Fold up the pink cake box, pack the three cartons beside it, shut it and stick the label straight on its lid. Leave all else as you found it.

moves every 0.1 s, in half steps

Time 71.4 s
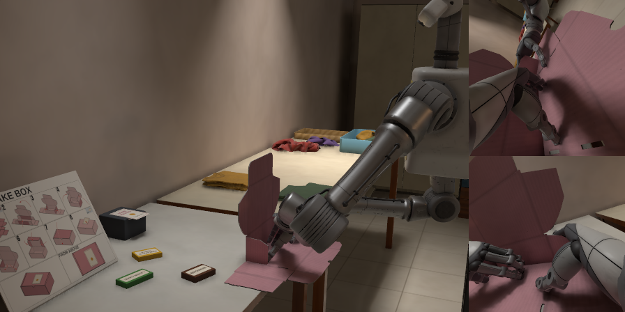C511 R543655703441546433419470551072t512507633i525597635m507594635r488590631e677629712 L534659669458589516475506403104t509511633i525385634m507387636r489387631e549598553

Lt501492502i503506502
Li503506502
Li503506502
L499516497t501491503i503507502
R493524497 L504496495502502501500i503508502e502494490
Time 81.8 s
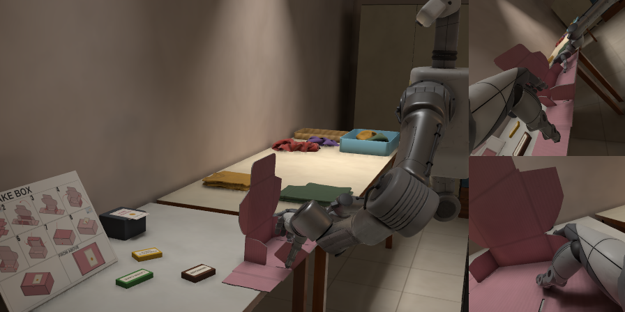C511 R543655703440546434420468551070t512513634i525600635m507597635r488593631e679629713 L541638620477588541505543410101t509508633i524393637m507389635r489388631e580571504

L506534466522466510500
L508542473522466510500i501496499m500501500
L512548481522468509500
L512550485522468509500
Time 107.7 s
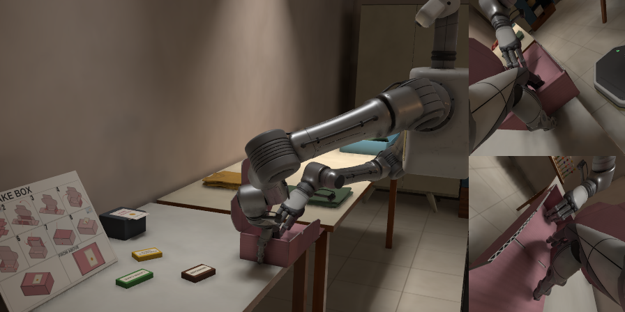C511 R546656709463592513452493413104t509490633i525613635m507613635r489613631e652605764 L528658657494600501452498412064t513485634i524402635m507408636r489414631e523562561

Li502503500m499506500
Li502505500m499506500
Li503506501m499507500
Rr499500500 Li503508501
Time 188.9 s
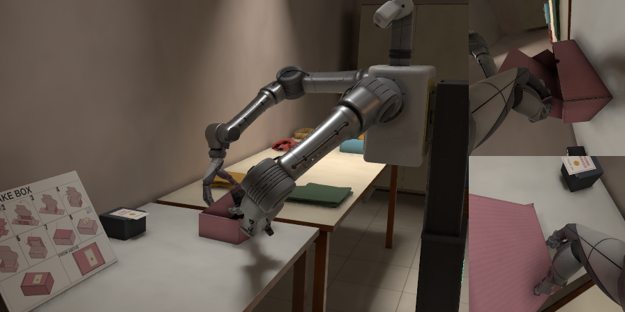C511 R497636744559580495421557479094t510496634i525606635m507606636r489607631e556534782 L501634701422541548459526412003t518455631i525437634m506435635r489434633e523582577

R504498500 L509494499t499508502i500494501m500495500r500494499
L517492496t498509502i500496501m500497500r500496499
L522490493t497514503i500494501m500495500r500495499
Rt500501499i500501500 L528486489t498512502i500496500m500498500r500499499
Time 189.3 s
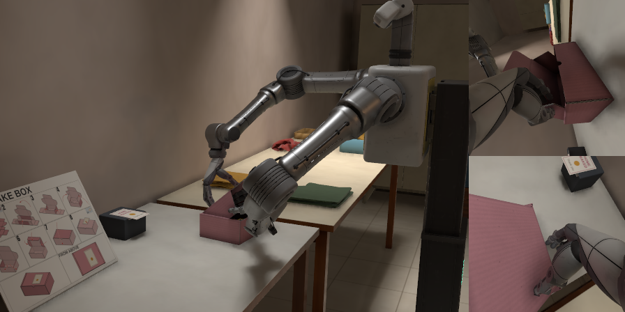C511 R497636743559580495421557479095t510495634i525605635m507606636r489607631e556534782 L504632699422541548459526412022t516468633i525430635m506429635r489428632e524582575

L539480483t498510501i500494500m500496500r500497500
L544476470t500502500i500498500m500498500r500499500
Rt500501500 L534474449t500500501i500498500m500497500r500498500e514470456
L514478430t500499500e512448447
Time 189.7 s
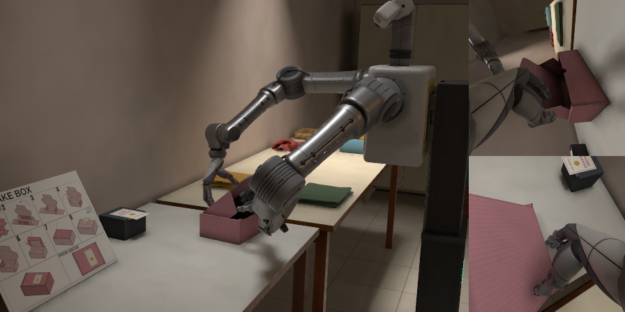C511 R497636743559580495421557479095t510496633i525606635m507606636r489607631e556534782 L511628691422541548460526412031t515473634i525426635m507426635r489426631e528579568

Rt500501501 L480486418e508430445
R504500500499504502500t500501501 L463494422501498498500t500499500i500501500m500501500e505432453
R509502499496516509500e509490516 L474492450505488487500t500499500i500501500r500501500
R513506501494526517500t500502500e515478527 L496484477508480479500t500498500i500502500m500502500r500502500
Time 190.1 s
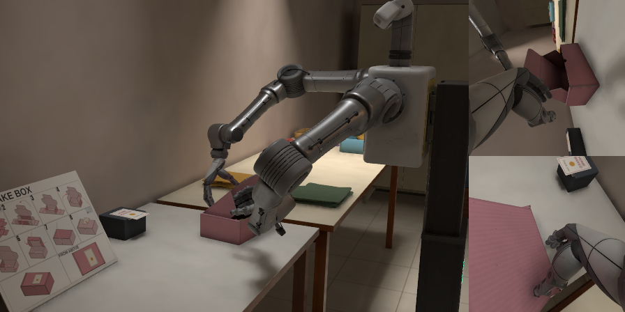C511 R497637743555583490417554484097t509494633i525606635m507606636r489607631e557533783 L506626677423545545466531411029t515472634i525427635m506427635r489426631e530567558

R517506500491528522500 L509480488509476476500t500495499
R518508498491524529500t501504501 L508480490509474476500t500499500i500499500
R519514496492520531500t501506501 L506484489509474476500t500498500i500501500m500501500r500501500
R520518493494516534500e543532557 L506484489509476476500t501491498i499505499m500503499r500502500
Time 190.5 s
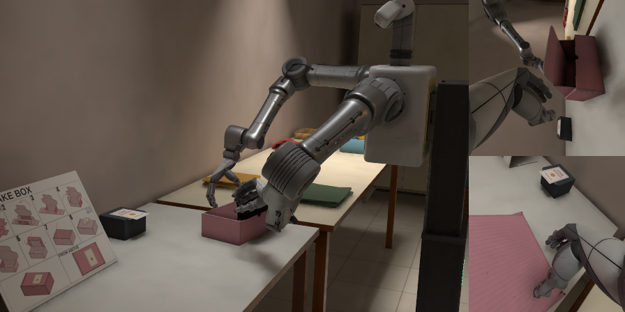C511 R499639742536591478407536496098t509493633i525606635m507606636r489607631e562526790 L507623674425557534490541409025t515469634i525428635m506428635r489428631e534568555

R521520491493510536500t501507502e567580577 L509484493509476476500t500499500i500501500m500502500
R519516496494506534500t501508502e573596573 L516488504509476476500t500501500m500501500r500502500
R511510500496504522500e548568542 L526496523509474476500t500494498i500504499m500502499
R504506500498502510500t501506501e518536513 L534504539509474476500t500500501i500501500m500502500r500502500
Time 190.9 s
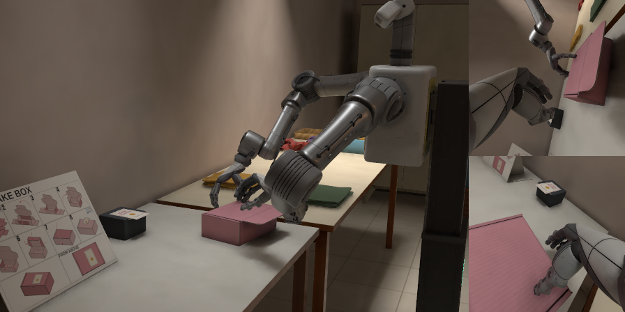C511 R501641741518595475402518499094t510496634i525606635m507606636r489607631e574540802 L511622676432569525515547413016t516464633i525432634m506431634r489430631e535573557

L539508545509476476500t499501500m500500501
L538508547509476476500t500492498i499504499m500503499r500502500
L540508547509476476500t500500501i500500501m500501500e504580568
L542506548509476476500t500501501i500502501m500503500r500502500e507578571
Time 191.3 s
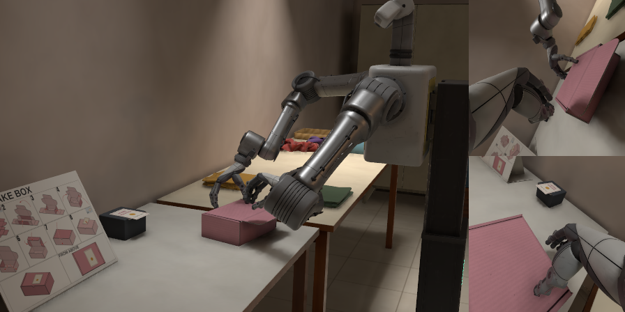C511 R501641741518595475402518499095t510495634i525606635m507606636r489607631e574540803 L519625686442579519539547421014t516463633i524432635m506433635r489432631e536590569

Rt501507501 L541508550509476476500t500495499i500503500m500502500e516578577
L539510549509476476500t500502500i500501500m500500501e521576579
L537512550509476476500t500502500i501500500m500499500r500501500e526570583
L533514553509476476500t500494498i500505498m500502499r500502500
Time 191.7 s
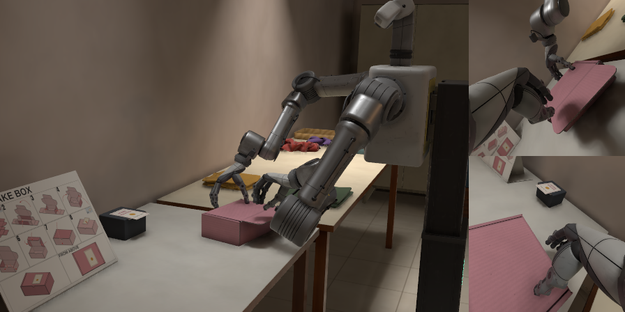C511 R501641741518595475402518499095t510496634i525606635m507606636r489607631e574540803 L528628696455588516561543433014t516464633i525434635m506433635r489434631e541607586

L533516555509476476500t500501501i500502500m500502500
L535518554509476476500i500499500m500500501r500502500
L534518551509478476500t500493498i499504499m500502499e538546579
L530522546508480479500t500500501i500500501m500502500e533534566
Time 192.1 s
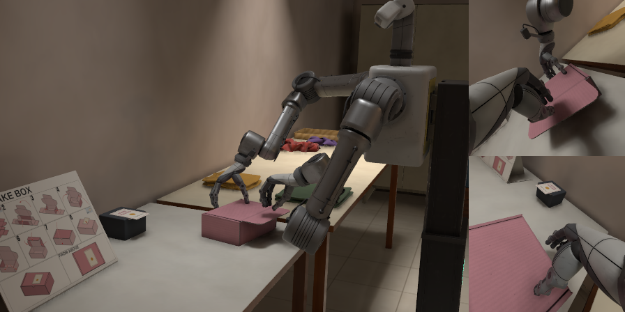C511 R501641741518595475402518499095t510496634i525606635m507606636r489607631e574540803 L535632708469594515578534448005t517458633i524438634m506436635r489436631e550619603

Rt501507501 L519532529505486487500t500494498i500502499m500502499
L510544512504494495500t499505502i501497501m500499501
R503504499 L504552501509498510500t500499500i500501500m500501500
R503504497 L501554498515500523500t501488496i499507498m500504499e515500467
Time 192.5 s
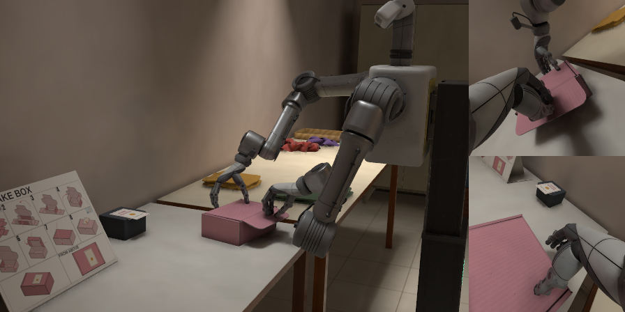C511 R501641741518595475402518499094t510496634i525606635m507606636r489607631e574540803 L537642711467593519580538454003t517457633i525438635m506437635r489436631e556622606

R503504497500500500500 L496554499516500530500t502477490i498514495m500507497e510498469
R503504497501498496500 L490550503518500532500t499507502i500498501m500499501e506498479
R501502496500498494500 L485542505518502532500i501496502
R500500496501498492500t500504501 L485534507516502530500
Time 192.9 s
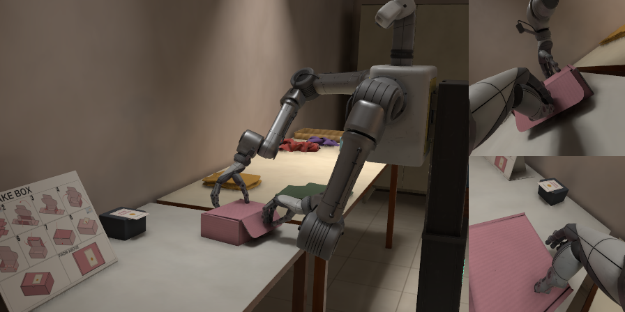C511 R502641741523594475403523498090t510500634i525606635m507606636r489607631e572537801 L535649712447579531568561460004t517460634i524441634m506438635r489436631e559622602

R499498497502498490500t500502501 L483528506513500522500i501494503
R498496499501500492500t500499501 L493514502510500519500i501495502
R498494499500502496500t500497500i500497501 L512502490508500518500
R500496500501504498500t499496499 L528492483509500521500i500495501
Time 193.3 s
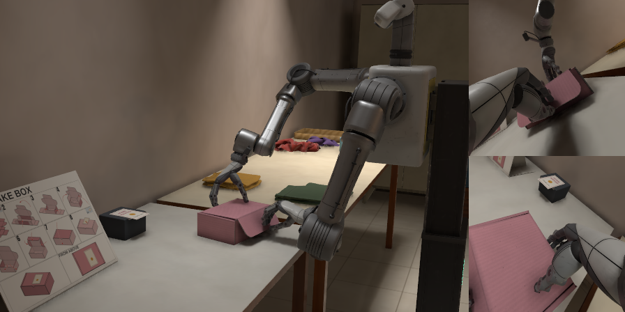C511 R501640741527593475404528498092t510500635i525609635m507606636r489607631e568532797 L535650712436568537559574466009t517462634i525436636m506437636r489436631e560623601

R500498500500504500500t500496499i500495502 L525480486510500519500
R500498500 L514476492509502516500i500499500
R500498500500502500500i499495501 L506484496505502510500i500501500
R501500498500502500500 L503492499502500505500i500503499
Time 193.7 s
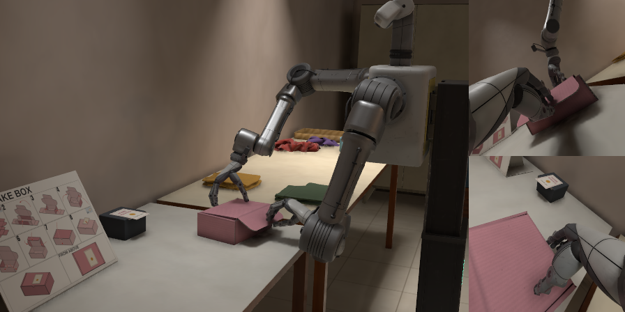C511 R500640741527593474404528500094t510496634i525606636m507606636r489607631e568532797 L538646711430559541551581470010t516462634i525435636m506437636r489436631e560623600

hold
Lt500499500
Li500501500
hold
R503498499501498496500i501498500e484480481 L499500497500502500500e487494499
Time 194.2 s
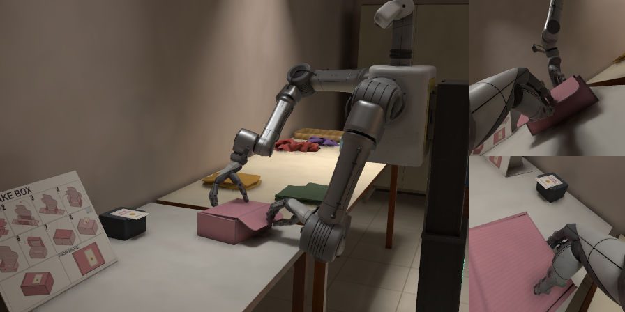C511 R500640741527593474404528501094t510496634i524606636m507606636r489607631e568533797 L538646711430559541551581470009t516462635i525437636m506437636r489436631e561623600

R501494503504494484500e458446448 L497504492500510500500e473486487
R496488505505490476500e446436428 L493500489500514500500
R493486502506486474500e457466439 L492482493497510497500
R496486500507482475500 L494462500493506491500
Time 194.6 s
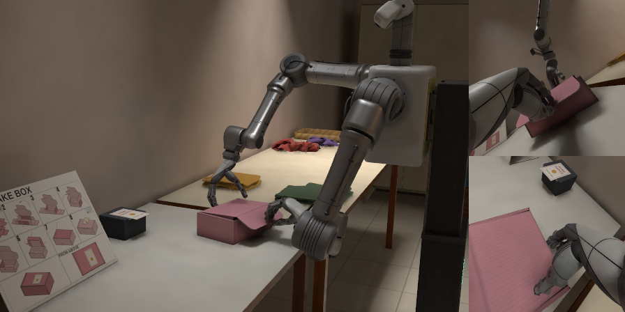C511 R500638742543588480410543494094t510496634i525606635m507606636r489607631e560523787 L536644709435561545550579465009t516462635i525438636m506437636r489436631e555620597

R497488501509478478500 L494450504490502486500m500501500
R499490502509474482500i500497501 L493448506490500486500
R497492501508470486500 L491448507492500488500t501497499e485496507
R497494501508470490500 L490450509493500491500e482494514
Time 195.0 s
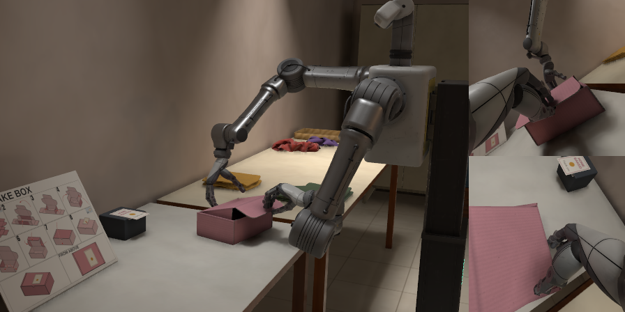C511 R499636744556583494418554481096t510496634i523609635m507606636r489607631e556527782 L535634710442570541557571459010t516464635i525438636m506438635r489436631e553618596

R497496501508468495500i502493502 L485452511t501496499m500499500e483496517
R499496502510470497500 L482460513503498503500t501495499e484496515
R502498501i503492502 L482478513513498518500m500499500e485496511
R504498500503494499500 L483494511518500526500e486494508
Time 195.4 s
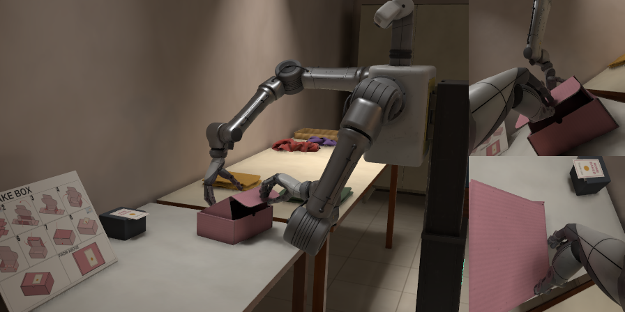C511 R498636745557582507423557472095t510496634i524609635m507606636r489607631e554529778 L532627713437565543553576463010t516463635i525437636m506437635r489436631e551618598

Ri503491502 L486512510520500531500t501494499e489496507
L488524510522500532500e491498514
Ri503490502 L488530510522500532500t501494498
L488528508518500526500
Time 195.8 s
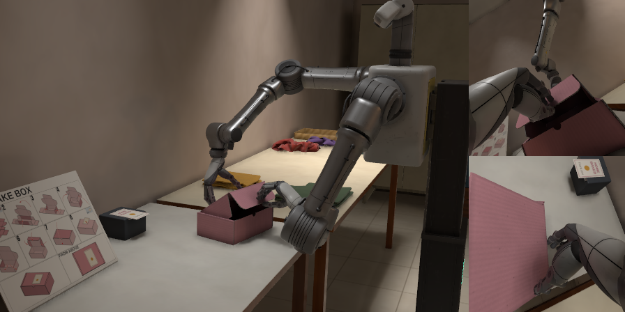C511 R498636745557582508423557472095t510496634i525608635m507606636r489607631e554529778 L529630715425542552534591476009t516462635i525437636m507437635r489436631e549617600

Ri502490501 L491516507511500517500
Ri502490501 L496508505505500508500
hold
L500500500500500500500
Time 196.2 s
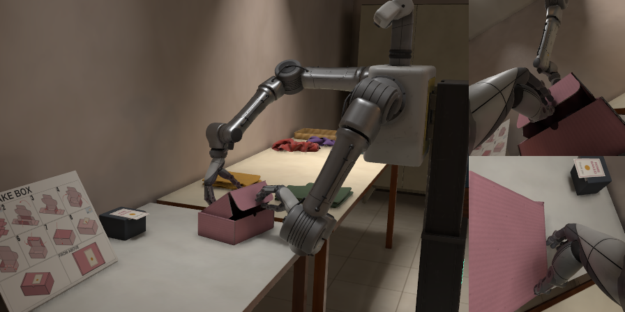C511 R498636745558581508423557472093t510496634i525604636m507606636r489607631e554529778 L528632715423536553529593479008t517461634i525436636m506437635r489436631e549618603

Li499502499
Ri501495501
L496502500t500499500i499500499m500498500r500499500
R507498498498502499500i501496501 L493506497497502497500
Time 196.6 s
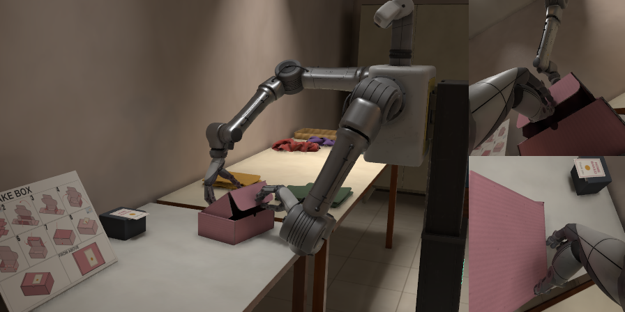C511 R498636744558581508423557472093t510496634i525604636m507606636r489607631e554529778 L528632715424536554530593479009t517461634i524436635m506436635r489436631e549618602

R511500498498506499500 L489508496494504493500t500501500i500498500m500497501r500497500
R513500499500506500500 L488508493495504492500t500503500i500497500m500497500
R513498499500508500500i501495501 L485506494495504492500t499504500m500498500
R511500498496516499500i501495501 L485504499491502490500t499506500i500495500m500496500r500497500
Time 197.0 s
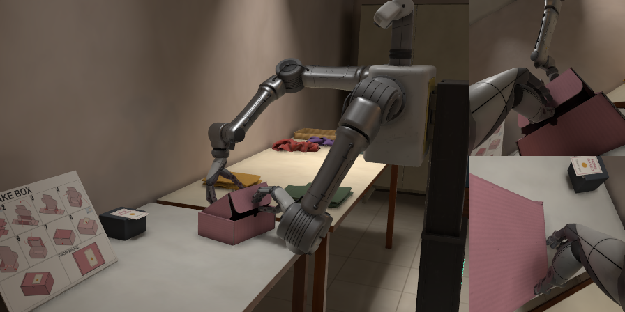C511 R499636744558582503421557477094t510496634i525605636m507606636r489607631e555527779 L525634714428543554535590474014t516464634i524435634m506433635r489433631e547616599

R510500497493522497500i501495501 L489502507490500488500t499504500i500495501m500498500
R510500497493524497500i501496501 L491502507490500486500t499504500i500492501m500496500r500496500
R510500497494524500500e503500508 L493502506490500486500i501492501m500496500
R508500495493524502500e503498508 L494502504490500488500t499504500i501489501m500496500r500496500
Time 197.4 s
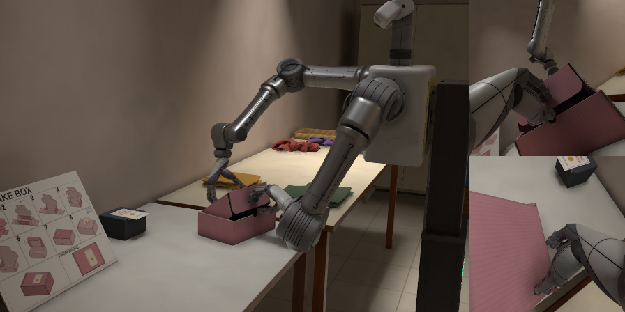C511 R500636743558581489418556488094t510496634i525605636m507606636r489607631e556527781 L524635715433555551543584467023t515469634i525430634m507429635r489429631e546615598

R508502497495524502500e503498508 L497504503490498488500
R510502497495520507500 L500506500493498491500t499503500i500490501m500497500r500497500
R510504497496514511500 L503510499494500493500t500503500i500491502r500498500
R510506495498512512500i500499500r500498500 L506512496496500494500
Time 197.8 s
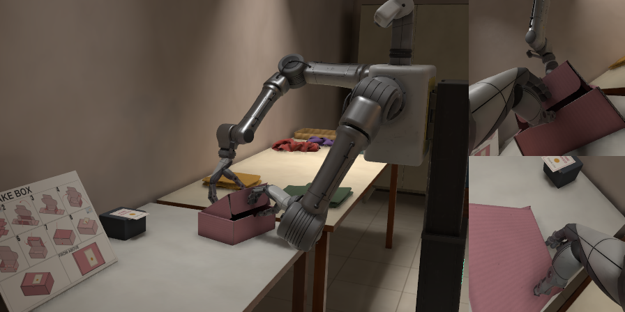C511 R501637742551583479414552497094t509495634i526603636m507606636r489607631e558524784 L524637715437562548549579463031t515473634i524425635m507426635r489425631e546615598

R510506495499514515500i499502500r500495500 L506510496498500495500
R511506498498514516500 L507510494497500497500
R512506496498512516500r500502500e511494515 L508510495497498497500
R512508496498510516500e516510525 L511508493i501495501
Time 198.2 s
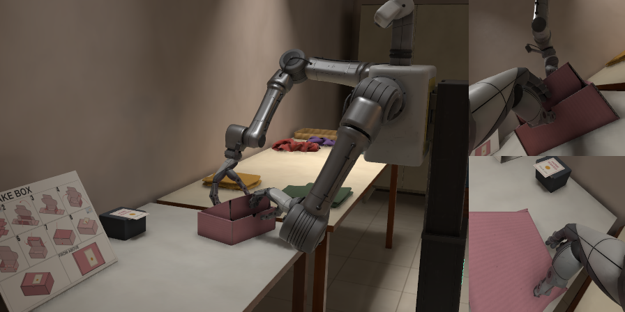C511 R502638742540588475410542505097t509494634i525606636m507606636r489604631e559519785 L526639714439564546551577461032t515473634i524423636m506426635r489425631e548615597

R515512493497510518500e527532542 L516502485i501496501m500499501e502500490
R519516490498510527500e553574576 L533488457m500498501e507492464
R517516489500510534500e572610592 L542476430m500499500e513484438
R512510496499508532500e568604573 L522470414i500501500e505468420
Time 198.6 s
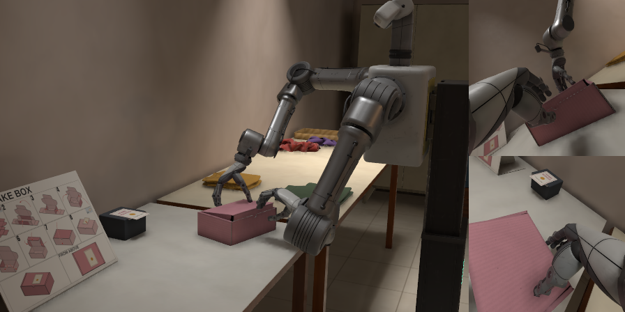C511 R503640740522594473404525510096t509495634i525606636m507606636r489606631e568531798 L532636703439564546552576461035t515474634i525420637m507425635r489425631e550614589

R509508499499504525500 L487470410500498500500i500504499r500499500e491452415
R505508498499500519500 L451478415500496500500i500505499m500501500r499500500e477442425
R502498501 L426484425500494500500m500500501e468436437
R496470505499502497500 L415484431498492499500t500494499i499505499m500501500r500501500e470434444
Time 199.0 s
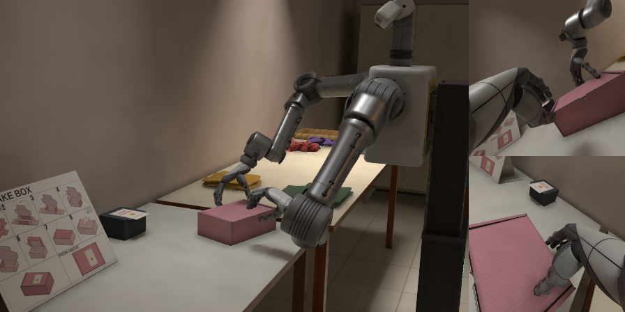C511 R504641740513595473402517510095t510496634i525606636m507606636r489606631e576541804 L520632686438565544553576463032t515473634i525425636m507425636r488425631e546602572

R491448507500504489500r500498500 L415484436498492499500t500499500i500502500e472434449
R499454508501502492500 L415484436500492500500i500499500e475434454
R511472506503498497500t500499500i500502500r500499500 L416486446500492500500i500499500e476442467
R516484508504496500500t500502500i500499500m500497500r500497500 L411494481e469464497
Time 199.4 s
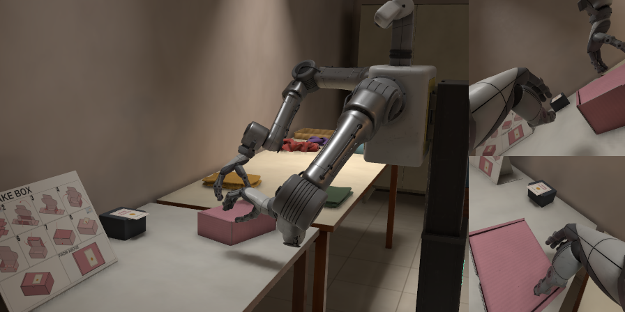C511 R504632742518595474403521511095t510495634i525607636m507606636r489605631e574529803 L501629674437566541556575465030t515472634i525426635m506426635r489426631e540588563

R516488508506496502500t501504500i500495500m500496500r500495500 L406500518500494500500e462490526
R516492508505496504500i500491499m500496500r500495500 L404504538498494499500t500495499i500503499m500502499e460506545
R516492508505496504500t501504500i500491499m500495500r500495500 L403504547t500499500i500501500m500501500r500501500e459508553
R519492507505496504500t501503500i500498500m500495500r500496500 L405506547497496501500t500496499i500502500m500501500e458508559
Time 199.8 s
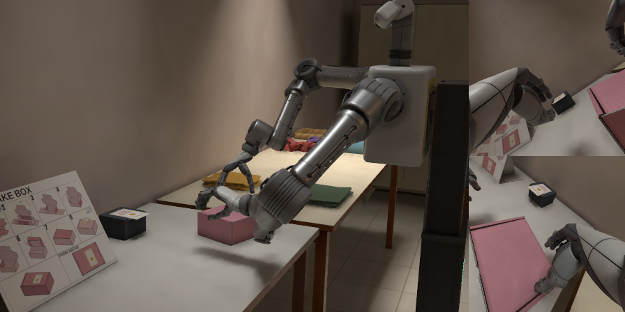C511 R507631744516596479402518509081t510501634i525596635m507600636r489598631e576528805 L479631681436566538557575466027t515470634i525428635m506427635r489426631e532587570

R519492507505498504500t501505500i500498500m500495500r500495500 L405506547500494500500t500502501i500498501m500499501e459508562
R518492505505496504500i500496500m500495500r500496500 L405506547t499500500i500499500m500501500e461508564
R517492506506496502500t501505500i500497500m500495500r500495500 L405506547498496499500t500495499i500503499m500502499e462506567
R517490506506496502500i500496500m500495500r500496500 L404506549498496499500t500501500i500501500m500501500e464506572
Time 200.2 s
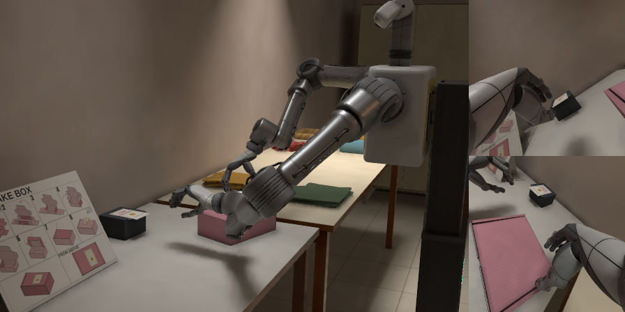C511 R510629745514598483401516507072t511506634i525594636m507594636r489592631e578527807 L458632691435567536559574468023t516468633i525429635m506428635r489426631e524588583

R517490506505496504500t501505500i500496500m500495500r500495500 L404506549500496500500t500502501r500501500e465504576
R519492507505496504500i500496500m500495500r500496500 L404506549500496500500e467502582
R519492507506496502500t501505500i500496500m500495500r500495500 L417504543498496499500e472502575
R517492506506496502500i500496500m500495500 L454500525e484502547
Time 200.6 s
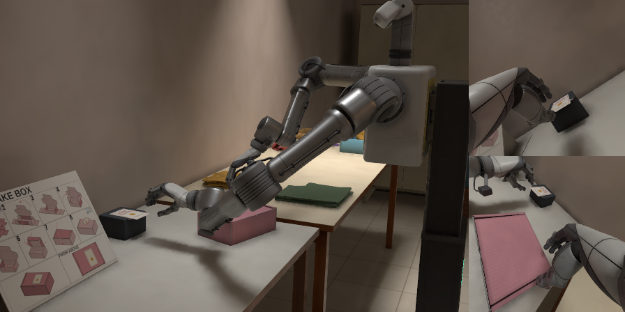C511 R513628747512598487401513505061t512512634i525589636m507588636r489586631e581526809 L438634700434567534560574469027t515471634i525428635m506427635r489427631e517588598

R517492506505496504500t501505500i500495500m500495500r500495500 Le495502519
R519490507505496504500t501504500i500495500m500495500
R519492505506498502500t501506500i500495500m500494500r500495500
R517492506506498502500i500495500
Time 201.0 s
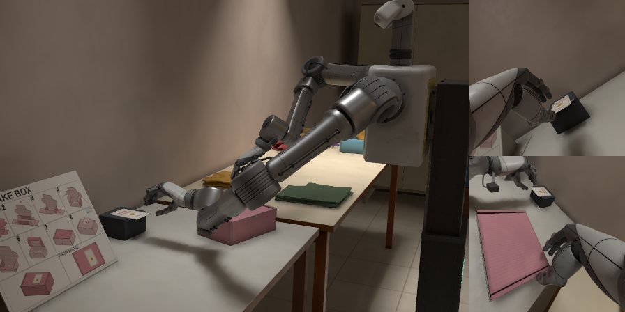C511 R516626749510599492401510503048t513518634i525582636m507581636r489581631e584525811 L438634700434567534560574469027t515471634i525428635m506427635r489427631e517588599

R515492506505496504500t501504500i500494500m500495500r500495500
R517492506505496504500t501504500i500495500m500496500
R517492506506496502500t501504500i500494500m500495500r500495500
R518492505506496502500t501504500
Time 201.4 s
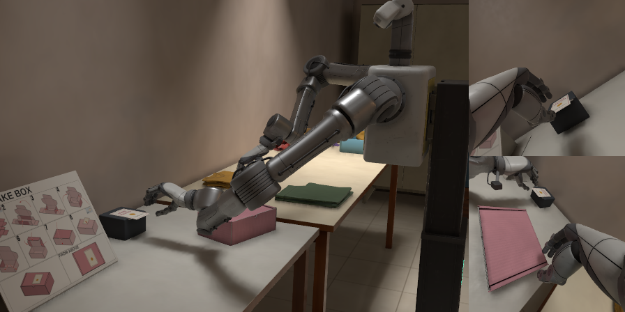C511 R519625750508600496400508500037t514522634i525575636m507575636r489576631e586525812 L438634701434567534560574469027t515471634i525428635m506427635r489427631e517588600

R517492506505496504500t501504500i500495500m500495500r500495500
R517492506507496505500t501504500i500496500
R515492506t501504500
R509494504502498501500t501504500
